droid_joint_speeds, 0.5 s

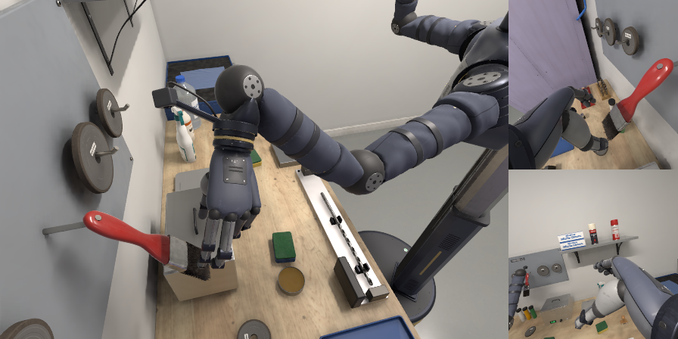R joints 82 35 -17 113 -94 79 -114, 439 -86 705, 1 85 -52, 89 23 39, 96, tips 15 -12 123, 21 106 124, 4 106 125, -13 107 122, -28 104 102. L joints 59 54 11 64 -26 -110 79, 401 790 445, 23 31 -92, 73 -68 -5, 75, tips 15 -2 124, 24 -92 126, 6 -92 125, -10 -40 66, -21 -39 60. Torso joints 891. Camera 209 933 792, 41 -60 -69, -84 -54 -3

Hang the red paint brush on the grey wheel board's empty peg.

[0.00, 0.00, 0.00, 0.00, 0.00, 0.00, 0.00, 0.00, 0.000, 0.000, 0.000, 0.000, 0.000, 0.000, 0.000, 0.000, 0.000, 0.000, 0.000, 0.000, 0.000, 0.000, 0.000, -0.28, -0.49, 0.74, 0.92, -0.79, -0.17, -0.74, 0.19, 0.000, 0.000, 0.000, 0.000, 0.000, 0.000, 0.000, 0.000, 0.000, 0.000, 0.000, 0.000, 0.000, 0.000, 0.000, 0.000]
